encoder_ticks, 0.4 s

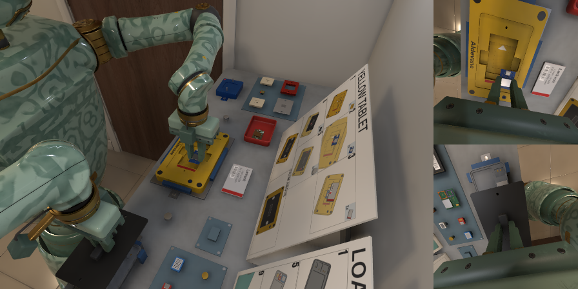R joints 128 49 -109 136 -106 95 -32, 369 -180 86, 0 0 -100, -100 5 0, 15. L joints 110 33 -95 115 127 -103 20, 444 105 61, -1 -2 -100, 100 -6 -1, 19. Torso joints 237. Camera 646 -330 565, -23 68 -70, 95 31 -1
3503,2601,811,3591,843,3124,1680,15,3296,2425,962,3355,3498,878,2273,19,237

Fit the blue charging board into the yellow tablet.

3504,2600,811,3591,842,3124,1680,7,3266,2497,946,3427,3453,892,2269,16,237
